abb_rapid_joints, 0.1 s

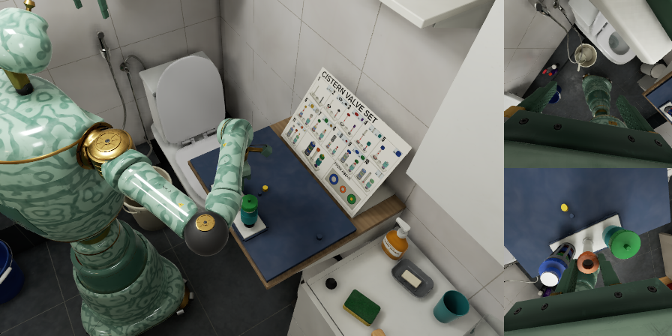R joints 96 107 -94 132 -127 109 31, 256 -452 165, 0 -1 -100, -64 -76 0, 37. L joints 135 38 -112 84 162 -122 83, 478 246 392, 0 0 -100, 0 -100 0, 110. Torso joints 420. Base. Camera -319 -826 1115, 53 30 -79, 50 -87 1
T_ROB_R: MoveAbsJ [96.1,106.6,-93.6,132.0,-126.6,108.8,30.7], vmax, fine, tool0;
T_ROB_R: g_MoveTo 37.0;
T_ROB_L: MoveAbsJ [134.6,38.4,-112.2,83.7,162.2,-121.7,83.3], vmax, fine, tool0;
T_ROB_L: g_MoveTo 110.0;
Set_torso [419.8];
Set_base [0.0,0.0,0.0];

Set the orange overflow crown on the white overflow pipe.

T_ROB_R: MoveAbsJ [96.1,106.5,-93.6,132.0,-126.6,108.7,30.8], vmax, fine, tool0;
T_ROB_R: g_MoveTo 52.0;
